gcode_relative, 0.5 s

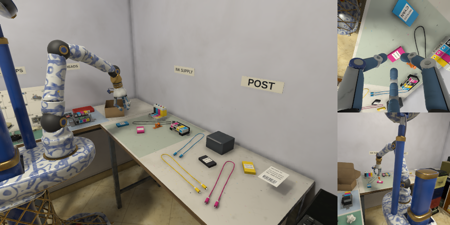R 485 132 174, 19 0 -98, 98 -3 19, 32, tips 0 -24 147, 21 12 147, -21 12 147. Base. Camera -20 -1016 602, 57 74 -36, 79 -61 0

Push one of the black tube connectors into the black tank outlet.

G91 G1 X0.6 Y-16.2 Z2.0 A-0.2 B-0.1 C-2.7 S32.2
